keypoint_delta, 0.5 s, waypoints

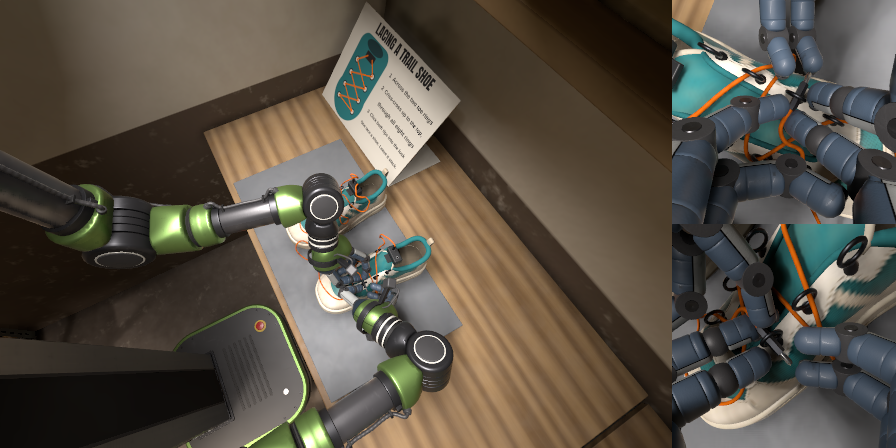R 69 715 162, -8 75 65, 96 23 -15, 14, tips 0 -16 129, 12 15 130, -12 14 130. L 54 700 188, 56 81 -17, -66 31 -69, 0, tips 0 9 145, 12 -5 145, -12 22 98. Base. Camera 800, 0 91 41, 100 0 0

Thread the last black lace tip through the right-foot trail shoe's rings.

R500500498496499501504501500t500500500i500499500m500500500 L500500499t500499500i500501500m500500500 B500500500
